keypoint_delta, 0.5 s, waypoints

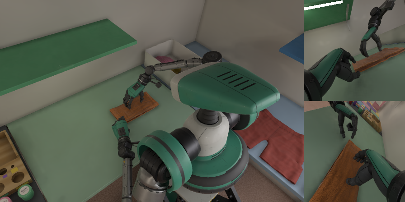R -11 974 895, 1 100 -1, -78 0 -62, 71, tips 15 3 124, 21 90 125, 4 90 125, -13 91 122, -28 91 109. L -60 975 749, -1 66 75, 38 70 -61, 19, tips 15 -23 124, 15 -70 125, 6 -43 75, -10 -40 66, -21 -39 60. Base. Camera 1015, 6 72 69, 100 -9 0

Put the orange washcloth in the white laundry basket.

R500519499501501504495501497t500500500i500500500m500500500r500500500l500500500 L500500500503503497499496503t501500500i500500500m500500500r500499499l500500499 B500500500
